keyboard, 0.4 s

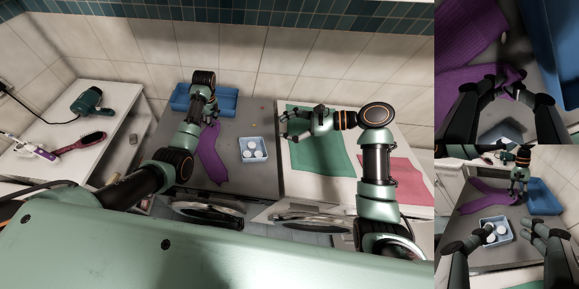R 238 448 362, -80 53 29, 22 -19 96, 46, tips 0 -32 145, 12 30 147, -12 30 147. L -20 588 508, 11 99 5, 62 -11 78, 0, tips 0 6 142, 12 -8 145, -12 -8 144. Base. Head 9 57. Camera 1482, 0 84 54, 100 0 0

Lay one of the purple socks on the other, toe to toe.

L> a15 r63 s31 i10 e4 l10
